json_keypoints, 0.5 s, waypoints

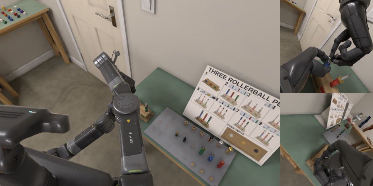R 565 6 104, 0 0 -100, -11 -99 0, 4, tips 15 34 124, 24 52 126, 7 54 125, -10 43 56, -22 42 51. L 563 8 59, 73 -61 -30, -64 -77 1, 10, tips 15 -34 124, 24 -58 125, 7 -59 125, -10 -43 56, -22 -42 51. Base. Camera 17 -259 868, 57 21 -79, 29 -96 -5
{"right": {"points": [565.7, 6.4, 224.4, 566.6, 17.9, 104.4, 564.0, -6.2, 104.5], "thumb": [15.1, 33.9, 124.2], "index": [24.4, 51.8, 125.9], "middle": [6.7, 54.3, 125.3], "ring": [-10.4, 43.2, 55.6], "little": [-22.0, 41.8, 50.8]}, "left": {"points": [475.3, 81.4, 95.6, 553.5, -3.3, 59.1, 572.6, 19.5, 58.9], "thumb": [15.4, -34.1, 123.5], "index": [23.8, -58.3, 125.0], "middle": [7.1, -59.3, 125.0], "ring": [-10.0, -42.9, 55.8], "little": [-22.0, -42.2, 50.8]}, "base": [0.0, 0.0, 0.000]}

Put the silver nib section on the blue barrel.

{"right": {"points": [565.1, 6.8, 222.1, 563.0, 22.4, 102.1, 567.1, -9.0, 102.2], "thumb": [15.0, 29.2, 124.4], "index": [24.6, 56.3, 125.2], "middle": [6.9, 59.0, 125.4], "ring": [-10.6, 43.6, 55.4], "little": [-21.6, 41.8, 50.8]}, "left": {"points": [476.1, 80.7, 96.7, 556.4, -0.6, 58.9, 569.3, 14.6, 58.9], "thumb": [16.2, -42.9, 121.2], "index": [22.8, -52.9, 123.2], "middle": [5.5, -54.0, 123.1], "ring": [-10.1, -43.2, 55.7], "little": [-21.6, -42.2, 50.7]}, "base": [-0.1, -0.1, 0.000]}
